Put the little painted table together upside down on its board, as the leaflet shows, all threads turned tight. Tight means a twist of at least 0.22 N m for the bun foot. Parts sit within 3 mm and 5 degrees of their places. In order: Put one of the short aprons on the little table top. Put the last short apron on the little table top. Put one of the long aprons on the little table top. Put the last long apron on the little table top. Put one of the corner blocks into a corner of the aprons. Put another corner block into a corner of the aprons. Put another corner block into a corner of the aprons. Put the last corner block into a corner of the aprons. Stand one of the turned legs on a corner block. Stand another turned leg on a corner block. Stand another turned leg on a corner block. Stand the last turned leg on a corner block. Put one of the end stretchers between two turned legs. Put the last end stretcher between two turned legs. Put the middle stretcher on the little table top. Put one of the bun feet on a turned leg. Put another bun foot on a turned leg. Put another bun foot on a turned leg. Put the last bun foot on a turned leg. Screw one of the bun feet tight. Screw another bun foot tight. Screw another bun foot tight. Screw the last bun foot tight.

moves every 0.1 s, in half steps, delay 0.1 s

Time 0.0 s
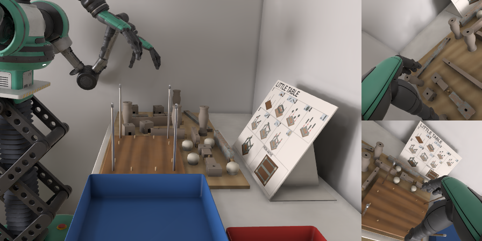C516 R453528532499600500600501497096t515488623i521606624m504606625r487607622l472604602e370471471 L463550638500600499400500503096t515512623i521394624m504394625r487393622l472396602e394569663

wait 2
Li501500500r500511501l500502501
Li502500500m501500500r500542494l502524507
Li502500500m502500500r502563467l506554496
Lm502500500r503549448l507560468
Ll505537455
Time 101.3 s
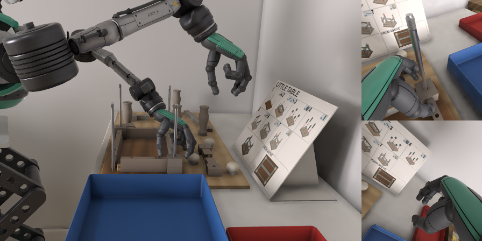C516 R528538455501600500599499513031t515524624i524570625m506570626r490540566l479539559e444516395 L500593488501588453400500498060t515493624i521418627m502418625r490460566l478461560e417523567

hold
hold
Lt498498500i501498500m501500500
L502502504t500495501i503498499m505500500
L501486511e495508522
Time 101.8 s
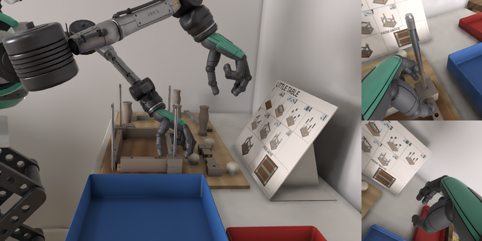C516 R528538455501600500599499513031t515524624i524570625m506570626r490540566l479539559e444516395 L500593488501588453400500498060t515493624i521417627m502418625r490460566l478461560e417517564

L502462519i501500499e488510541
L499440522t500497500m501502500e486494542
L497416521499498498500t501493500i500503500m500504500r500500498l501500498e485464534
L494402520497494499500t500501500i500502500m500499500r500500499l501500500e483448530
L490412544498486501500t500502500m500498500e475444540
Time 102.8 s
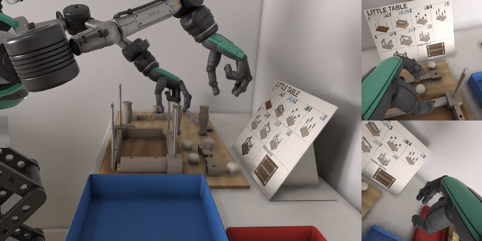C516 R528538455501600500599499513031t515524624i524570625m506570626r490540566l479539559e444516395 L497564512513588454403502476054t515488624i524418625m507418625r490460566l479461560e406501585

L482460599501468502500e448470546
L483458601500466500500e450474540
L481464601499466503500e451482538
L483456601501468502500e452480533
L482460599501468502500e455482527
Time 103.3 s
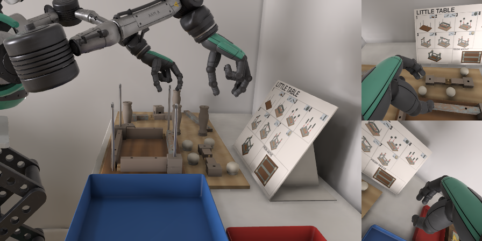C516 R529538455501600500599499513031t515524624i524570625m506570626r490540566l479539559e444516395 L493552538526588460415501448054t515488624i524418625m507418625r490460566l479461560e392494597

L482462599501466502500e456484525
L483466601501466502500e459486521
L483472601500466500500e459490521
L483486602500466500500e467500520
L482500605501466502500e471504518
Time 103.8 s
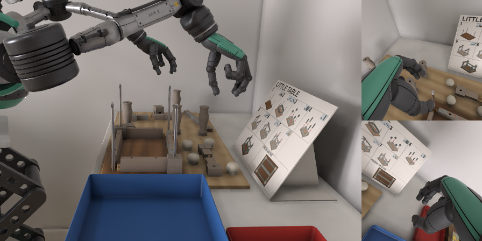C516 R528538455501600500599499513031t515524624i524570625m506570626r490540566l479539559e444516395 L489543566536588470435501424054t515488624i524418625m507418625r490460566l479461560e381490604

L484516604501464502500e477510517
L485528602500464500500e483512515
L484542595500468500500e487518515
L485552593501470502500e493524514
L486556590501468502500e497526512
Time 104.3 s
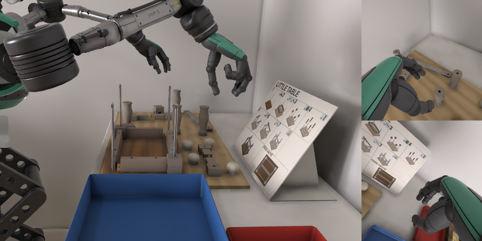C516 R528538455501600500599499513031t515524624i524570625m506570626r490540566l479539559e444516395 L485548593544588482461500408054t515488624i524418625m507418625r490460566l479461560e374493609

L486558590500468500500e502522508
L486560590500470500500e505522506
L486556590500470500500
L486556588500470500500
Re498500501 L486558588500470500500e509546509
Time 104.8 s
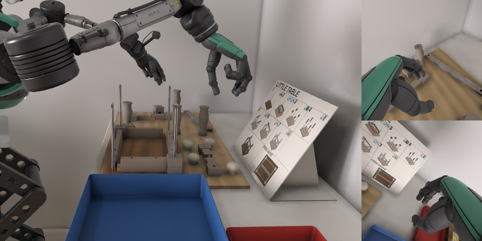C516 R529538455501600500599499513031t515524624i524570625m506570626r490540566l479539559e444516395 L482563618546588494489500401054t515488624i524418625m507418625r490460566l479461560e375500612

L486558590500470500500
L486560590499468503500
L488558589501468502500
L487558587500470500500
L486556588500470500500e534534487
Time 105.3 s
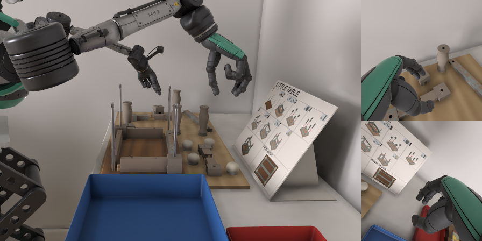C516 R528538455501600500599499513031t515524624i524570625m506570626r490540566l479539559e444516395 L479579642545589507517499401054t515488624i524418625m507418625r490460566l479461560e379511612

L486556584500472500500
L492552559500480500500
L496544530500488500500
L500524509
hold
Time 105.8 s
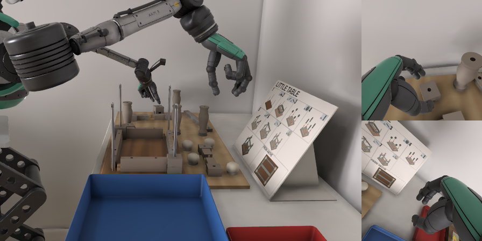C516 R529538455501600500599499513031t515524624i524570625m506570626r490540566l479539559e444516395 L476593661543589515537499407054t515488624i524418625m507418625r490460566l479461560e387521609

hold
hold
L500500500
L504508500502500499500
L509522500
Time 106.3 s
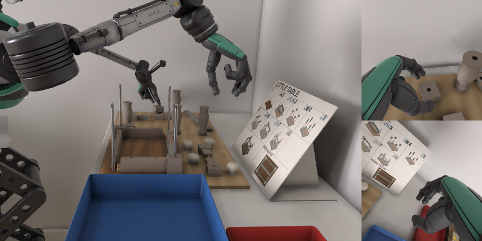C516 R528538455501600500599499513031t515524624i524570625m506570626r490540566l479539559e444516395 L476594661543589516537499407054t515488624i524418625m507418625r490460566l479461560e387522608

L512534501503500501500
L507536501
L502528499
L498512501
hold
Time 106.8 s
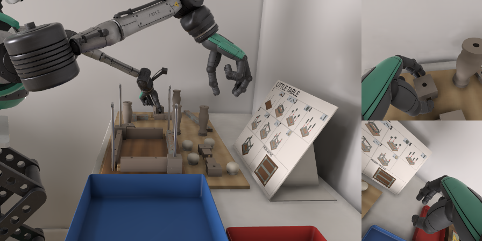C516 R529538455501600500599499513031t515524624i524570625m506570626r490540566l479539559e444516395 L478602661542589517537500407054t515488624i524418625m507418625r490460566l479461560e391527605

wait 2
L500500500
hold
L500494500
L502488499
L500488500
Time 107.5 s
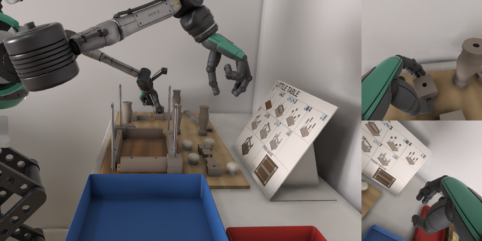C516 R528538455501600500599499513031t515524624i524570625m506570626r490540566l479539559e444516395 L478601661543589517537500407054t515488624i524418625m507418625r490460566l479461560e391527605

hold
hold
hold
Lt502487500i498508500m497509500
L500500500
Li498508500m498509500
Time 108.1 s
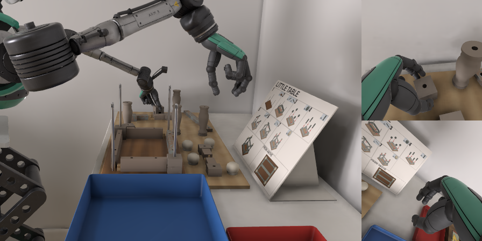C516 R528538455501600500599499513031t515524624i524570625m506570626r490540566l479539559e444516395 L478600661543589517537501407043t516481625i522423625m505423626r490460566l479461560e391527606

Lt501494500i499508500m500507500
Lt501491499m501510499
Li499508500m501510498
Li500509499m501512496
Lt500489498i500508499m500512496
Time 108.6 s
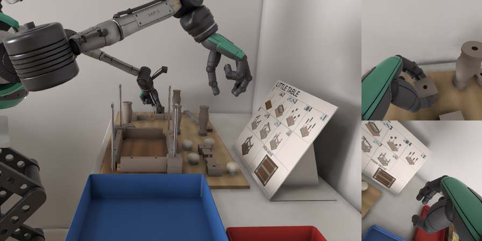C516 R528538455501600500599499513031t515524624i524570625m506570626r490540566l479539559e444516395 L478600661543589518537501407037t517481625i521428626m504429626r490460566l479461560e391527606

Li500507499
L500500500t499487498i499505499
hold
hold
L500474500
L501446497e491464509
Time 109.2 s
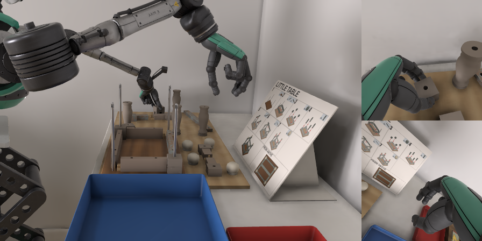C516 R528538455501600500599499513031t515524624i524570625m506570626r490540566l479539559e444516395 L478600661543589517537501407037t518483625i520430626m504431626r490460566l479461560e391527606

L501416493e485448511
L502402481498502501500e481442511
L508406455498504501500
L511424429500506500500
L514438412500508500500
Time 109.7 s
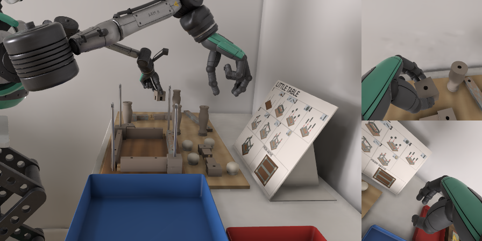C516 R528538455501600500599499513031t515524624i524570625m506570626r490540566l479539559e444516395 L479578654543589516535500406037t518483625i520430626m504431626r490460566l479461560e387514608

L516446405501508502500
L518450401500510500500e502464490
L517450399500510500500
L516450400498508501500
L516452400498508501500
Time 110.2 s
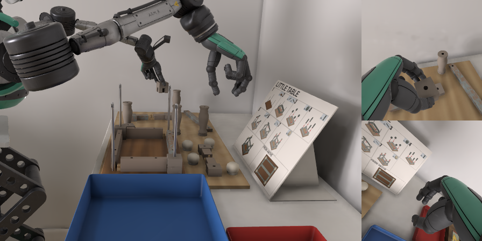C516 R528538455501600500599499513031t515524624i524570625m506570626r490540566l479539559e444516395 L483564629544589514528501404037t518483625i520430626m504431626r490460566l479461560e385505607

L516452400500508500500e516470477
L517452402500508500500e521470473
L517452402499508503500e523472469
L517450402498508501500e526472466
L516448400500510500500e525472464
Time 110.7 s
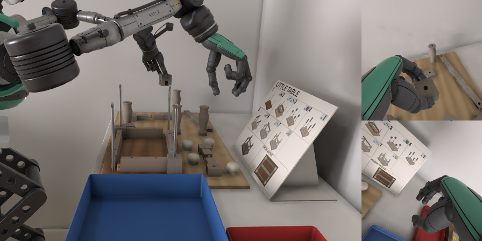C516 R529538455501600500599499513031t515524624i524570625m506570626r490540566l479539559e444516395 L487551603544589510521501402037t518483625i520430626m504431626r490460566l479461560e390498601

L514454401500510500500e529480462
L515450403500508500500e527478459
L516452405498508501500e526476455
L517450402498508501500e528478450
L516454405500508500500e527480448
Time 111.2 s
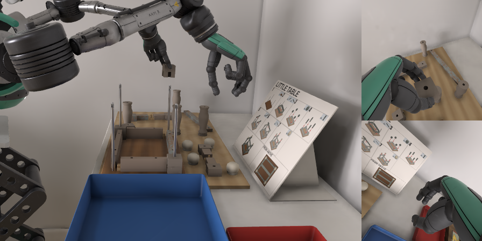C516 R529538455501600500599499513031t515524624i524570625m506570626r490540566l479539559e444516395 L491539576545589506514500401037t518483625i520430626m504431626r490460566l479461560e397491590

L513482415500508500500e526492455
L510510431500506500500e522502466
L507534462500504500500
L501540488
L498526501
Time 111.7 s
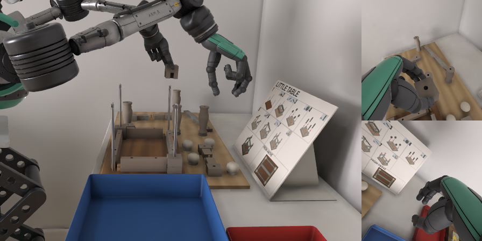C516 R529538454501600500599499513031t515524624i524570625m506570626r490540566l479539559e444516395 L494539559545589505508501400037t518483625i520430626m504431626r490460566l479461560e404490579

L499508503
hold
hold
hold
hold
L496502502499502498500
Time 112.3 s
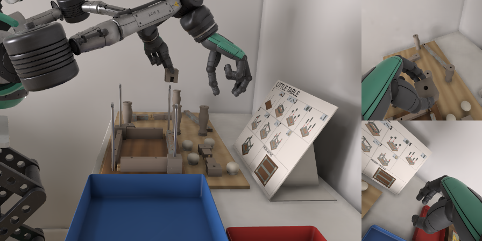C516 R528538455501600500599499513031t515524624i524570625m506570626r490540566l479539559e444516395 L494541559545589504508501400037t518483625i520430626m504431626r490460566l479461560e404491580

L493506503500506496500
L492508506502508495500
L494508505502506495500
L496508502501504497500
L498508501
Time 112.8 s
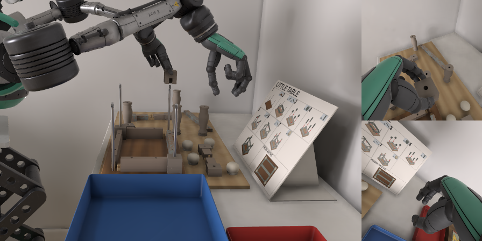C516 R528538455501600500599499513031t515524624i524570625m506570626r490540566l479539559e444516395 L492543560548588503504501400037t518483625i520430626m504431626r490460566l479461560e402491583

L500510500
L500510500
L500510500
L500512500
hold
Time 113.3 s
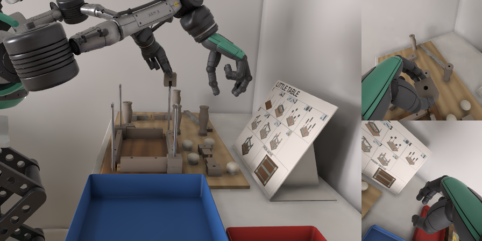C516 R528538455501600500599499513031t515524624i524570625m506570626r490540566l479539559e444516395 L492546560548588502503501400037t518483625i520430626m504431625r490460566l479461560e402492584

hold
hold
hold
hold
L499498498
hold
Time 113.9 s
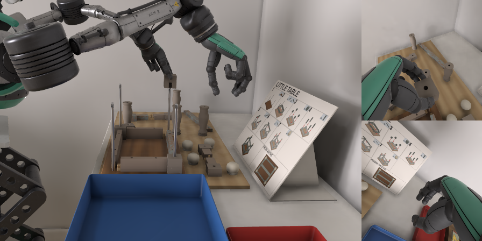C516 R528538455501600500599499513031t515524624i524570625m506570626r490540566l479539559e444516395 L492547560548588502503501400037t518483625i520430626m504431625r490460566l479461560e403493584

hold
L499516498
L499538498e504510500
L500562500e507518501
L500574500e512532503
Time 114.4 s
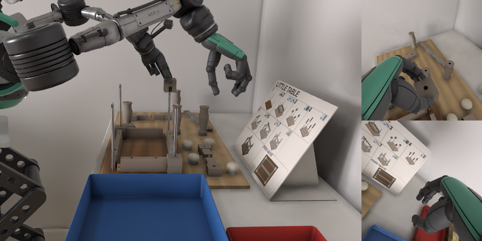C516 R528538455501600500599499513031t515524624i524570625m506570626r490540566l479539559e444516395 L492552560549587503503501400037t518483625i520430626m504431625r490460566l479461560e403494584

Re500498500 L500582500e516552510
L500582500e514570516
L500582500e512582516
L500578500499500498500e508576512
L498568501e505558506
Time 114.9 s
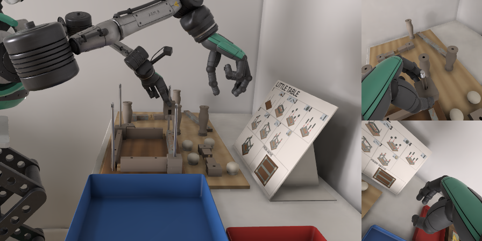C516 R528538455501600500599499513031t515524624i524570625m506570626r490540566l479539559e444515395 L492573560548588502503501400037t518483625i520430626m504431625r490460566l479461560e407509586

L499548503e502542504
L501528502e501526502
hold
hold
hold
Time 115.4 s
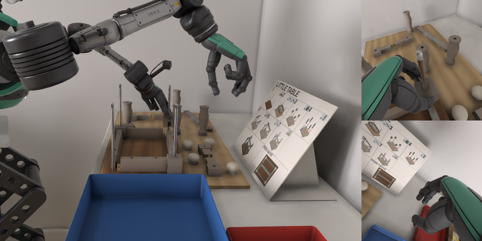C516 R528538455501600500599499513031t515524624i524570625m506570626r490540566l479539559e444515395 L492583560549587502502501400037t518483625i520430626m504431625r490460566l479461560e408519587

L500504500502502499500
L498512501503504497500
L498516501
L500514500
L500512500
L500512500e500518500
